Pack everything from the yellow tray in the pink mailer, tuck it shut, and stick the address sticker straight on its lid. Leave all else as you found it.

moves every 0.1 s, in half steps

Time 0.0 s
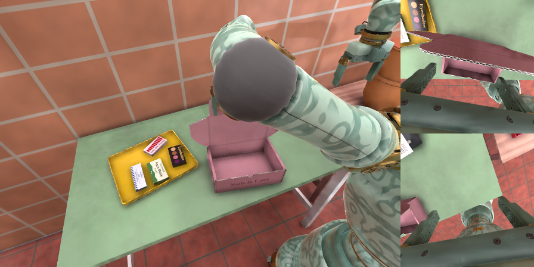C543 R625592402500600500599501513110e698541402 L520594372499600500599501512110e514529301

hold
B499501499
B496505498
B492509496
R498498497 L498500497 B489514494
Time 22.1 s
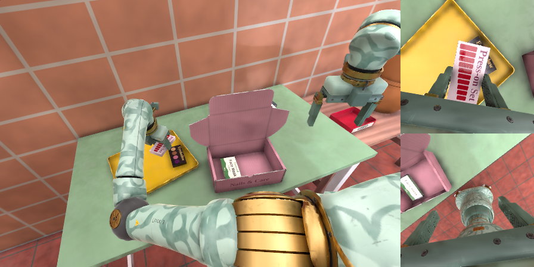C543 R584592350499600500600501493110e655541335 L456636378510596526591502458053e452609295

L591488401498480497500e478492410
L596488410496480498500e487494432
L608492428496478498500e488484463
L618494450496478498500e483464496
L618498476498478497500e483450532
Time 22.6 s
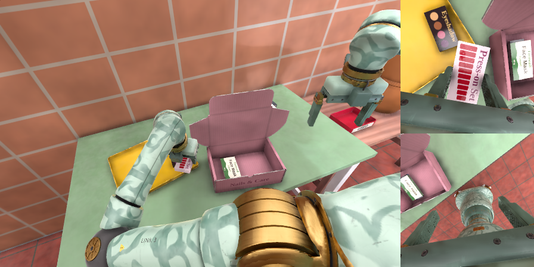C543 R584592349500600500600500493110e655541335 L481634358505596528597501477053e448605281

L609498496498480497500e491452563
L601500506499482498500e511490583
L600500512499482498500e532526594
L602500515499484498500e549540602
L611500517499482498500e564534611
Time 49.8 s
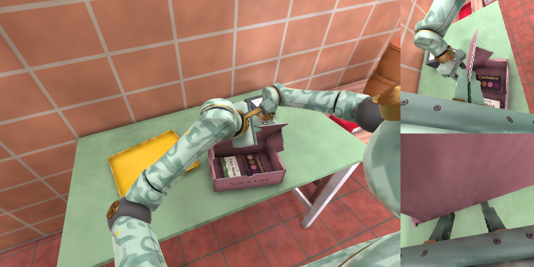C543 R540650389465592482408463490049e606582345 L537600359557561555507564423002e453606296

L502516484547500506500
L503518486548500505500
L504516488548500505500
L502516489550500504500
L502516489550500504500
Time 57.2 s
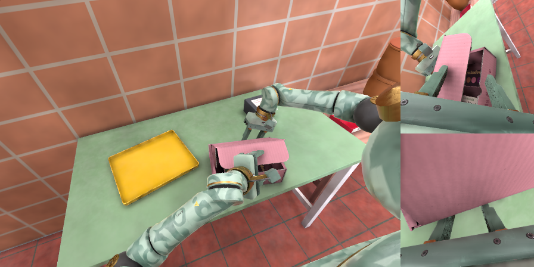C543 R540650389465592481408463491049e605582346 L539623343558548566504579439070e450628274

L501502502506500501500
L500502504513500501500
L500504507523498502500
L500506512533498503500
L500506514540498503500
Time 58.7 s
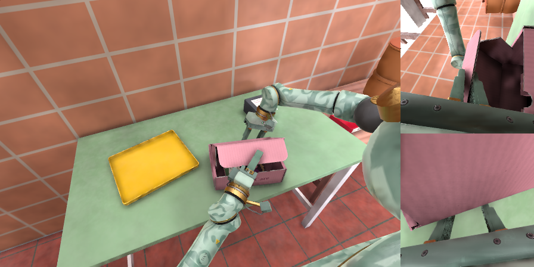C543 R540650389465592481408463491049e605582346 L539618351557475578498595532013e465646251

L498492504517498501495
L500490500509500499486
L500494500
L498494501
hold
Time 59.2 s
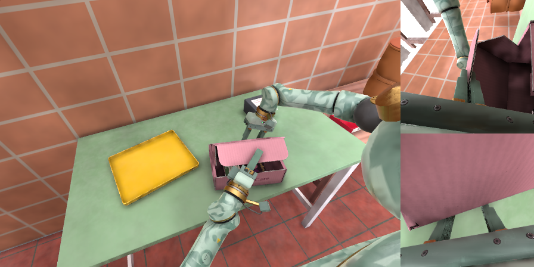C543 R540650389465592481408463491049e605582346 L539617351557471577497592538002e467647250

L499496503503500498500
L500496507511500498500
L498494516518498498500
L497496518523498499500
L496498517521498499500
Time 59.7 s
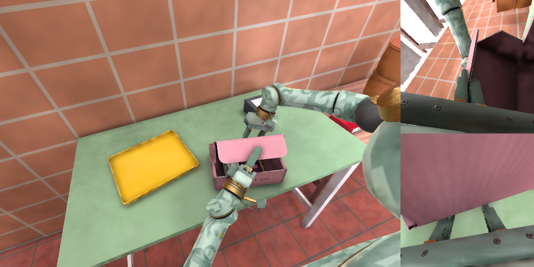C543 R540650389465592481408463491049e605582346 L539616354558461571495586551002e473648250

L497500514514498496510
L497502509501498494507
R501500497 L499504506490498495515
L500510504475500497500
L502518506465500497530
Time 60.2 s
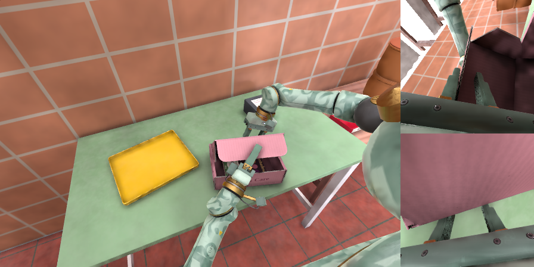C543 R540650389465592481408463491049e605582346 L539617356557465574497590544042e474649251

L500520504457500497500
L501522502456500498512
L502524499453500497500
L501524494453500497508
L502522492453500497500
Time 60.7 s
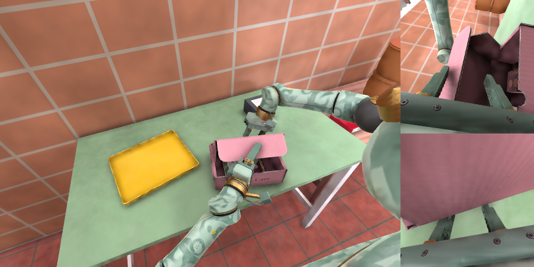C543 R540650389465592481408463491049e605582346 L539622355556495583500600506066e458641259

L501520490453500497504
L501518490453502497500
L501516490453502497500
L502514489451502498500
L501514487451500498500e488468541
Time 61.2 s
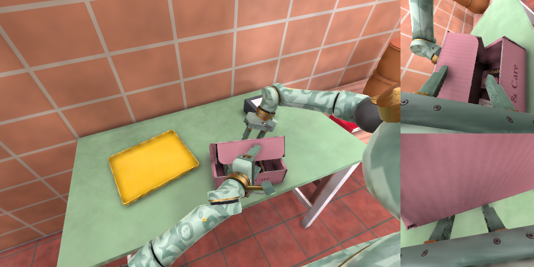C543 R540650389465592481408463491049e605582346 L539626352557526578503594467070e450631269

L501512487451500498500e493468540
L502510489453502497500e494466542
L502510489453502497500
L501512487451500498500
L502512489458500498500
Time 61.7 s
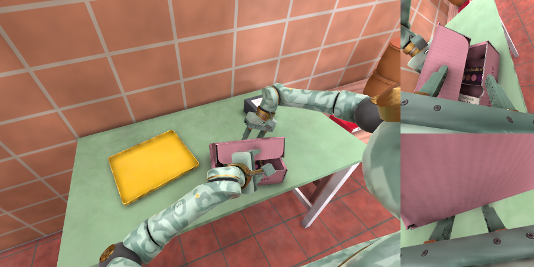C543 R540650389465592481408463491050e605582345 L539628348558553562505574433070e448623278

L502512489466500498500
L502518489477500498500
L503522491
L501518494
L502508499
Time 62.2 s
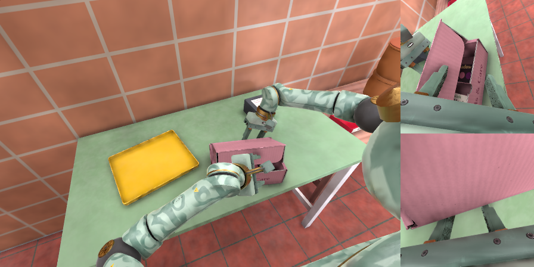C543 R540650389465592481408463491049e605582345 L539632345558560555505565424070e447621280

hold
hold
L501508502
L501518497
L501526494500502500500
L500530493
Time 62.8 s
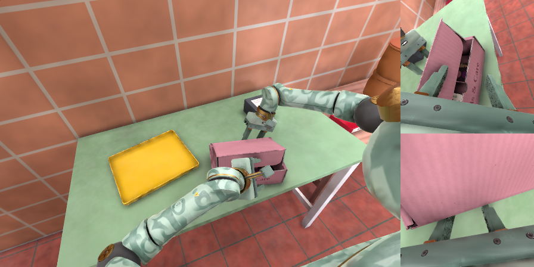C543 R540650389465592481408463491049e605582345 L539636343559560554504565424070e447623278

L502532492
L502534492
L501530494
L501524494
L502514489
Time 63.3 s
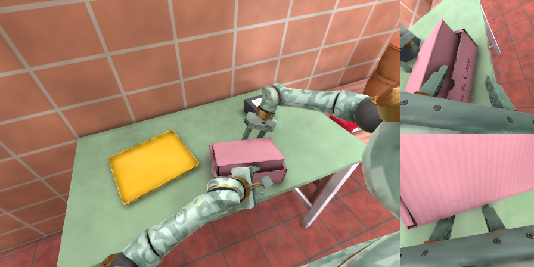C543 R540650389465592481408463491049e605582345 L539643341559560554504565424070e447626273

L501504480
L502500477
L502498477
L504498483
hold
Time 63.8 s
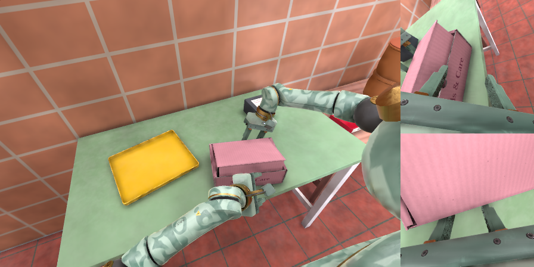C543 R540650389465592481408463490049e605582346 L540643336558560555505565424070e446627270

hold
hold
R500494512 L501486490
R505484523 L501470483499504503496
R520452520 L501458490499518513500
R537422514501502502500 L500456504497534525495
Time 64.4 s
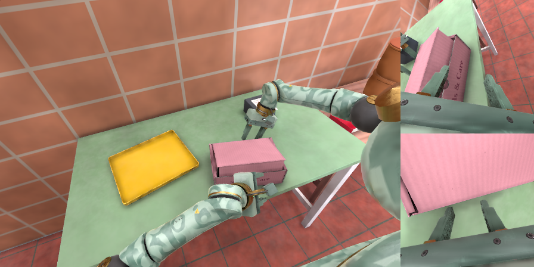C543 R542646392465592481408463490049e604580346 L540639334559562551499564424066e445624274

R551414517505512511500 L499454520497544535500e498414589
R554428525509524521497 L497456528496548538494
R549458532514534529500 L494458532495550541500
R540484541517540534500 L493458530495550541496
R537496543518544539500 L492458529497550540500
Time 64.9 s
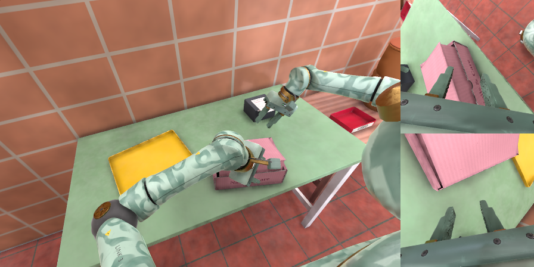C543 R554631399446584500416447506046e629576343 L538628341550583526447552433051e448601295

R538496544519546540496e591534468 L491458530496550538494
R541496545519546540500 L490460533496550538500
R541496545519544540500 L490464533495550541495
R544498546518544539500 L486490533497550540500
R544494546519546537493 L481514534497550540496
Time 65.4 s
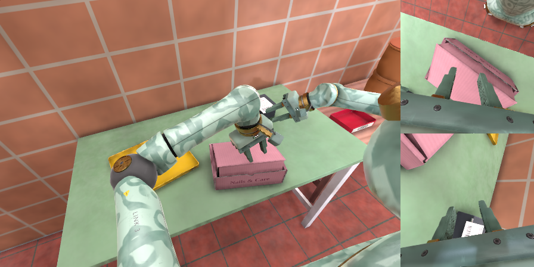C543 R565630411429559537446419524042e648586334 L536619350524597506409524466040e462581308

R545494545520546539500 L480534532498546537500
R545492545519544537500 L482540528497542533500
R540494536516538532500e512474500 L489542519500526522500
R530492528515528526500e495448515 L495540508501510509500
R534492528513528520500e495466510 L497540499502502503500
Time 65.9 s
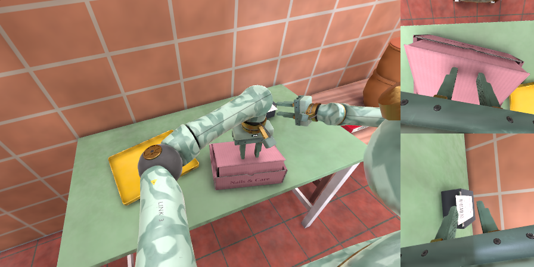C543 R575629421434530569481405524035e654584331 L532629356501600500400501494036e474582312

R525494520509520518500e495496503 L498540494
R521500518506516513500 L500540493
R511500510504510507500 L500538493
L501536494
L501528497
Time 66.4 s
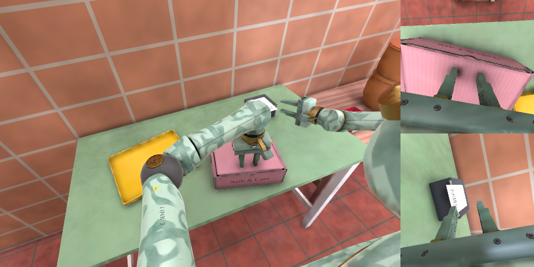C543 R580629425441520578493402520035e653584332 L532639355500600500400500494036e473588311

L501522497
L501516497
L501518497
L501520497
hold
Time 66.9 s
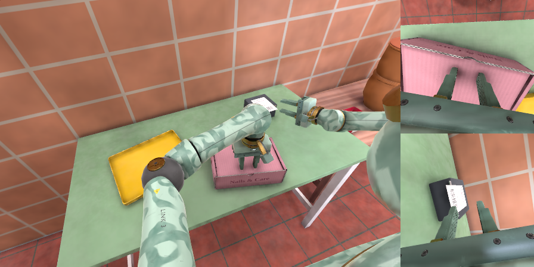C543 R579628424441520578493402520035e653584332 L532640355499600501400499494036e474589311

hold
hold
hold
R500500504
hold
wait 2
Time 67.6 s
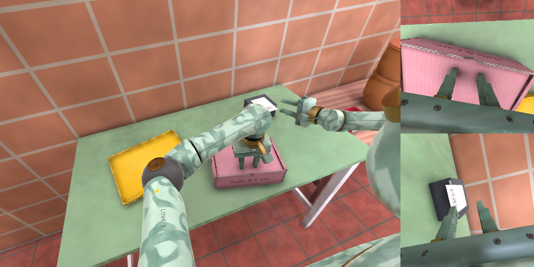C543 R580628425441520578493402520035e653585332 L532640355499600502400499494036e474589311

R496514505
R492530510
R486550516
R482558521
R478544528
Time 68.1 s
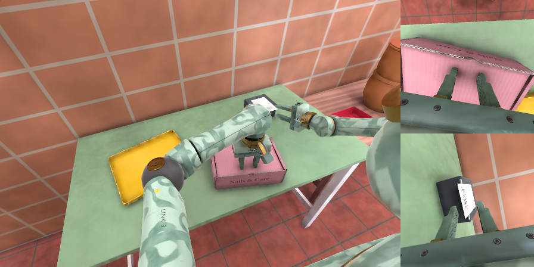C543 R576639428441520578493402520035e647591334 L532640355499600502400499494036e474589311

R474522533
R474506533
R480502527500500500500
R490500518
hold
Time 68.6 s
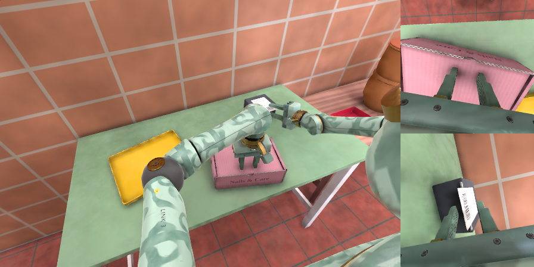C543 R572640434440520578493402520035e638595337 L532640355499600502400499494036e474589311

hold
R501500502500500500464
hold
hold
hold
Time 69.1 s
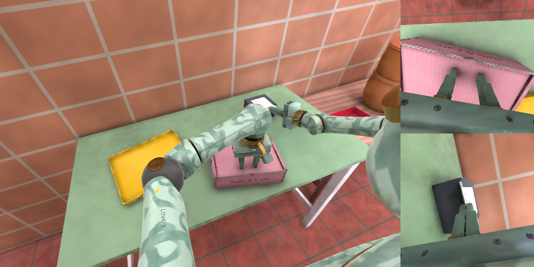C543 R572640434441520578493402520000e638595337 L532640355499600502400499494036e474589311

hold
hold
R500490500 L501502497
R502478496 L501480497
R506458494e525472498 L499444498
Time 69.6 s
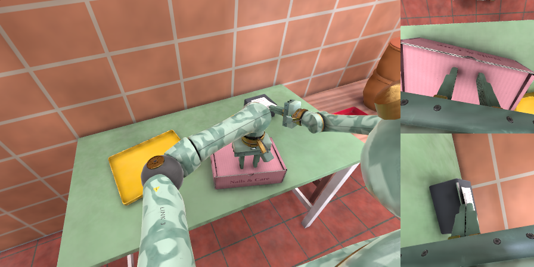C543 R572637434440520578493402520000e639594337 L532638355500600500400500494036e473589311

R508442490 L499412498
R509428487 L501418497
R509430487 L502444499
R506444491 L502474499
R503464493
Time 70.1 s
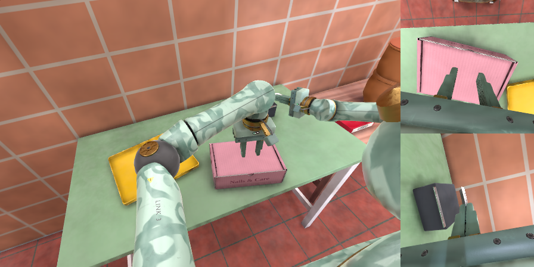C543 R574622432441520578493402520000e647583336 L532623354500600500400500494036e473578312

R500484496
hold
hold
hold
hold
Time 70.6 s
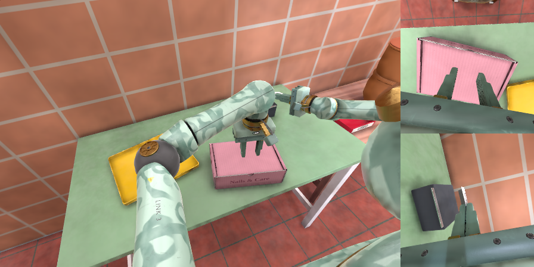C543 R574620432440520578493402520000e648581336 L532623354500600500400500494036e473578312

R501498497 L497498499
R500498496
hold
R499498498
hold
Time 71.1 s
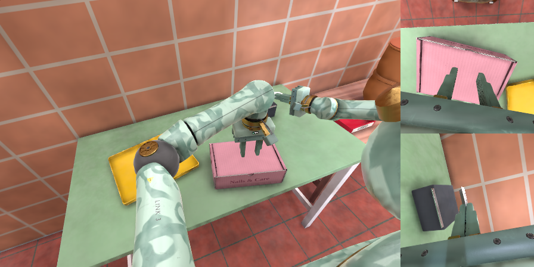C543 R574620431440520578493402520000e648581336 L532623354500600500400500494036e473578312

hold
B497501495
B490504482
B482508467
B480509462
B484507471
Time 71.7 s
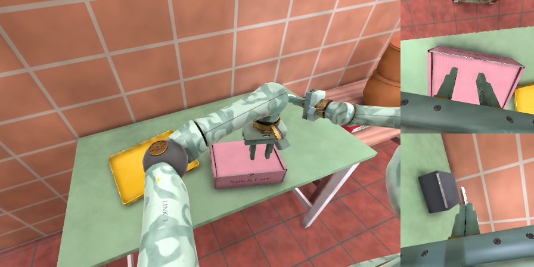C543 R588620423447520582495402520000e654581322 L541623349500600500400500502036e478578312

hold
L498504504
hold
hold
hold
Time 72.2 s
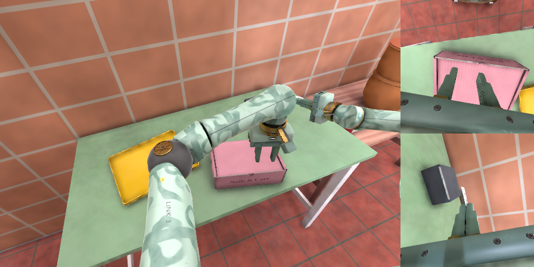C543 R592621421448520583495402521000e656581318 L543624348500600500400500504036e480578312

hold
hold
R489498486 L494496513
R473498470500502500500 L486492530500498500500
R451498446500504500500 L472486561500494500500
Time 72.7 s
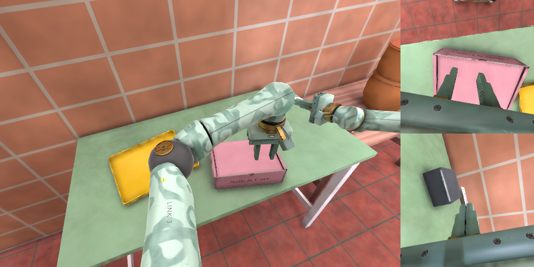C543 R589620418449520583495402521000e656578318 L542623351500600500400500503036e480577312

R431502426500506500500 L462482586500492500500
R418504410500508500500e481468512 L458478601502490499500
R414504403500508500500e473482517 L458480598503492501500
R412502400500508500500e465496520 L467484574503494501500
R409504399500506500500e456510524 L478490547503496501500
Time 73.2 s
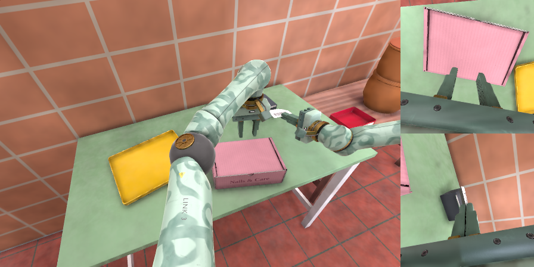C543 R569621396454520587497402521000e651572322 L532618373500600499400500496036e493574313

R406502399500506500500e446522527 L489492524
R408504397500506500500e436534529
R410502401502508499500e426544529
R411500403502508499500e415554524
R415500405500508500500e411560517
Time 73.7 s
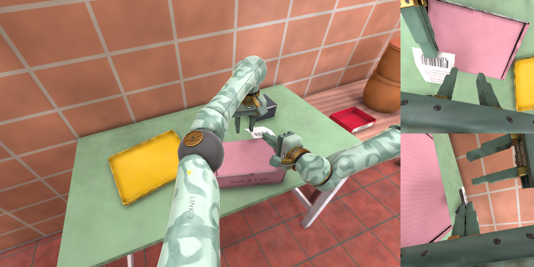C543 R546622370460521589497402521000e634582329 L531618376500600500400500495036e496573313

R422500412501506502500e411564510
R442502435503504501500e430552502
R462500460 L500500500
R483498480
hold
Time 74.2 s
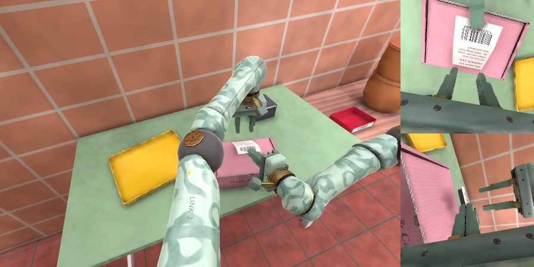C543 R532622356463520591498402521000e618593330 L531618376500600500400500495036e496573313

hold
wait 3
R502498499
hold
hold
hold
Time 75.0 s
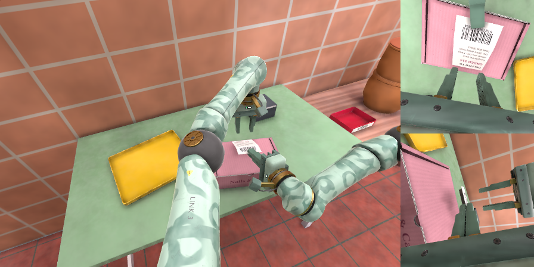C543 R532622356463520591498402521000e619593330 L531618376500600500400500495036e496573313

R501516497500502500500 L499512498
R502532496500504500500 L499526498
R501546494 L497544499
R501548497e491524494 L498556501
R501546497e492518495 L497564499
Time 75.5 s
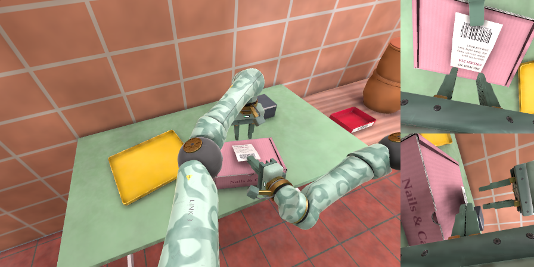C543 R533632355464520591499402521000e617598329 L530628376500600500400500495036e495578313

R501536497e492514495 L497562499
R501522497 L497552499
L500538500
L500526500
L500520500
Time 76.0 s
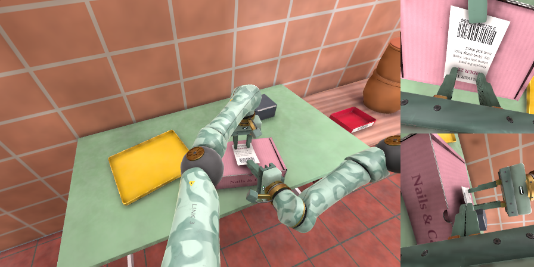C543 R533636355464520591499402521000e616600328 L530639376500600500400500495036e495584312

L499516498
L499516498
hold
hold
R500500500
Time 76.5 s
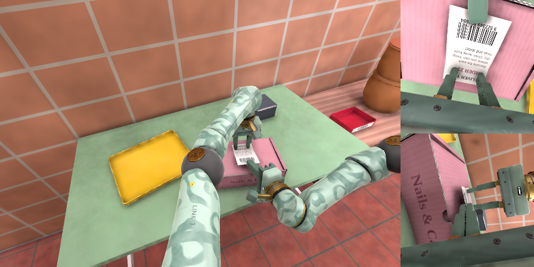C543 R533636355464520591499402521000e616600328 L530639376499600501400499495036e496585312

hold
hold
hold
R501500502500500500513
hold
hold
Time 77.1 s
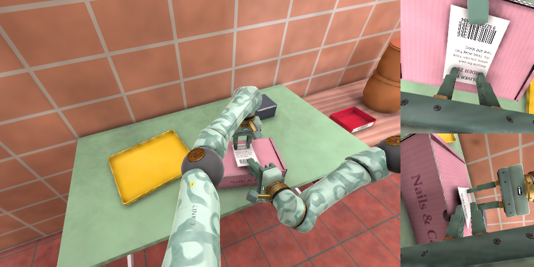C543 R533636355464520591499402521013e616600328 L530639376499600501400499495036e496585312

hold
R500500500
R500498488
R500498471
R502496451
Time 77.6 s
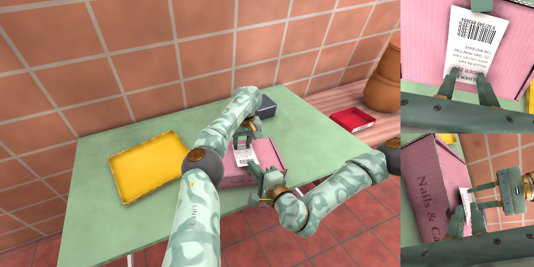C543 R533636351464520591499402521013e616602327 L530639376499600501400499495036e496585312

R507494441500500500519e499534484
R536492441e526528485 L500502496
R576494451500500500528e564516485 L501488490
R605496464e592502484 L503486467
R612498471500502500507e601486483 L507492441
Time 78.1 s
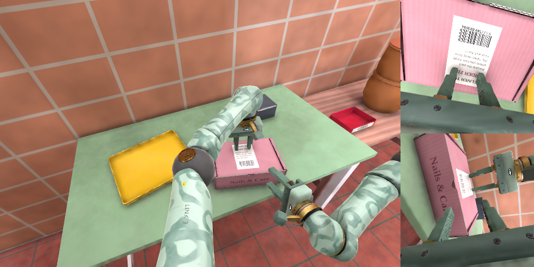C543 R549634338464520591499402521060e628607323 L530638372500600501400500495036e491585312

R590500480 L502510444
R562500489 L499522469497500499500
R534502497 L500520493
L501512497
R503502501500500500500
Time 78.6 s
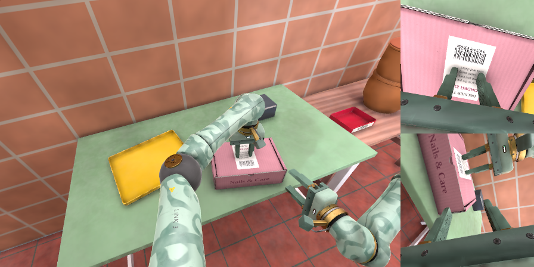C543 R560634336465520591499402521060e641604320 L530640367499600501400499495036e483588311

hold
hold
hold
L501500494
L501488487
L503486465
